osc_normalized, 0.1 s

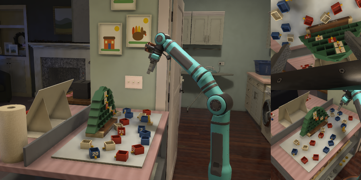R 547 -165 428, 34 3 -94, -8 100 0, 110. Base. Camera 77 1533 638, 31 -93 -19, -95 -32 2

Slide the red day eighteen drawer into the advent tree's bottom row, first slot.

[-0.001, -0.006, 0.000, 0.000, 0.000, 0.000, -1.00, 0.012, -0.096, 0.000]
